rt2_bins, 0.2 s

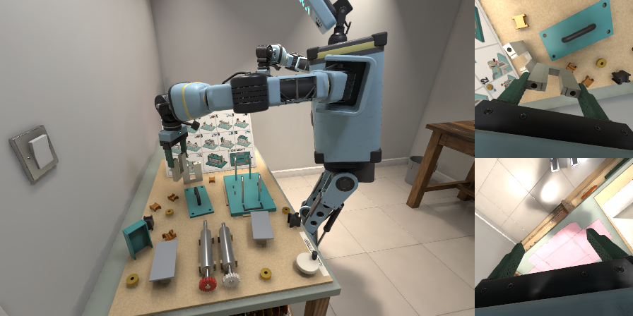R 383 -201 1143, 0 0 -100, 0 100 0, 110. L 532 463 998, 0 0 -100, -5 100 0, 82. Base. Camera 39 1080 1359, 34 -83 -43, -93 -36 -3

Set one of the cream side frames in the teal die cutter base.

0 128 128 128 128 128 128 0 116 128 159 128 128 100 94 128 128 128
